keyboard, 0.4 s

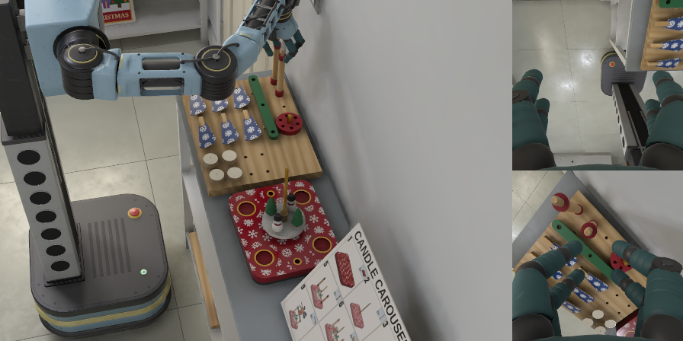R 113 1259 1495, 9 98 16, 86 0 -51, 30, tips 19 -23 132, 19 23 131, -19 23 131, -19 -23 131. L -112 1156 1724, 0 100 0, 23 0 -97, 112, tips 19 66 131, 19 -66 131, -19 -66 131, -19 66 131. Base. Camera 1475, 3 76 65, 100 -4 0

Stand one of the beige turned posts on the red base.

R> a1 f3 w7 x1
